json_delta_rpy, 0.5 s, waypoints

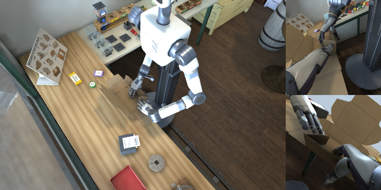R 235 -24 810, 13 14 -98, 98 13 15, 96, tips 15 -10 124, 21 104 125, 4 104 125, -12 104 122, -27 100 104. L 253 161 815, -28 -10 -95, -7 99 -9, 29, tips 56 -104 74, 26 -141 101, 4 -155 101, -17 -145 98, -39 -120 88. Base. Camera 759 661 2244, -33 -39 -86, -77 63 2

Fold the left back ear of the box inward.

{"right": {"position": {"x": -5.2, "y": -2.2, "z": -14.2}, "rotation": {"roll": -0.2, "pitch": 3.9, "yaw": -0.1}, "grip": 0.86, "thumb": {"thumb_x": 1.0, "thumb_y": 1.0, "thumb_z": 0.0}, "index": {"index_x": 0.1, "index_y": -0.1, "index_z": 0.0}, "middle": {"middle_x": -0.4, "middle_y": -12.5, "middle_z": 3.1}, "ring": {"ring_x": -0.1, "ring_y": -0.2, "ring_z": 0.0}, "little": {"little_x": -0.6, "little_y": 2.1, "little_z": -1.6}}, "left": {"position": {"x": -18.8, "y": 29.6, "z": 5.0}, "rotation": {"roll": -0.1, "pitch": 0.5, "yaw": 13.0}, "thumb": {"thumb_x": -0.1, "thumb_y": -0.5, "thumb_z": -0.5}, "index": {"index_x": 1.8, "index_y": -4.1, "index_z": -6.1}, "middle": {"middle_x": 0.0, "middle_y": 1.1, "middle_z": 0.3}, "ring": {"ring_x": -0.4, "ring_y": 0.2, "ring_z": 0.0}, "little": {"little_x": -0.5, "little_y": -2.4, "little_z": -3.2}}, "base": {"forward": 0.0, "left": -0.1, "turn_left": 0.0}}
